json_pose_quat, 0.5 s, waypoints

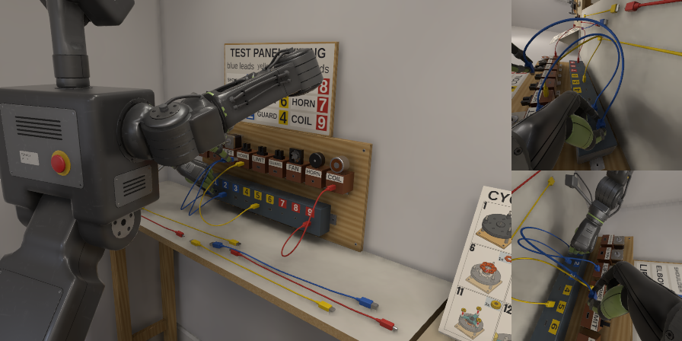R 457 -105 221, 53 -46 -71, 66 75 0, 3, tips 16 34 124, 16 59 125, 6 45 63, -10 43 56, -22 42 51. L 563 16 69, 64 -27 -72, 36 93 -2, 4, tips 16 -33 124, 16 -59 125, 7 -45 63, -10 -43 56, -22 -41 51. Base. Camera -579 -670 509, 88 40 -27, 42 -91 1
{"right": {"position": [0.457, -0.105, 0.221], "rotation": [0.357, 0.323, 0.866, -0.135], "gripper": 0.003, "thumb": [0.016, 0.034, 0.124], "index": [0.016, 0.059, 0.125], "middle": [0.006, 0.045, 0.063], "ring": [-0.010, 0.043, 0.056], "little": [-0.022, 0.042, 0.051]}, "left": {"position": [0.563, 0.016, 0.069], "rotation": [0.366, 0.167, 0.912, -0.079], "gripper": 0.004, "thumb": [0.016, -0.033, 0.124], "index": [0.016, -0.059, 0.125], "middle": [0.007, -0.045, 0.063], "ring": [-0.010, -0.043, 0.056], "little": [-0.022, -0.041, 0.051]}, "base": [0.000, 0.000, 0.000]}

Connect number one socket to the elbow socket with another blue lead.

{"right": {"rotation": [0.356, 0.325, 0.866, -0.136], "gripper": 0.000, "thumb": [0.018, 0.049, 0.119], "index": [0.018, 0.044, 0.120], "middle": [0.006, 0.044, 0.063], "little": [-0.021, 0.041, 0.051]}, "left": {"position": [0.568, 0.016, 0.069], "rotation": [0.365, 0.175, 0.911, -0.076], "gripper": 0.000, "thumb": [0.019, -0.065, 0.108], "index": [0.022, -0.028, 0.108], "middle": [0.007, -0.045, 0.064], "ring": [-0.011, -0.042, 0.056], "little": [-0.022, -0.041, 0.052]}}
